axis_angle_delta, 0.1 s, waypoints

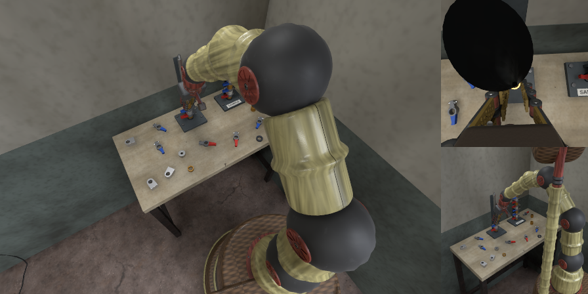R 681 149 835, 41 12 -91, 29 -96 0, 23. Base. Camera 43 176 1502, 51 -13 -85, -25 -97 0

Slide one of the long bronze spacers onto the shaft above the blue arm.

position: 0.1 0.0 -0.2; gripper: 3.5
base: 0.1 -0.1 0.0
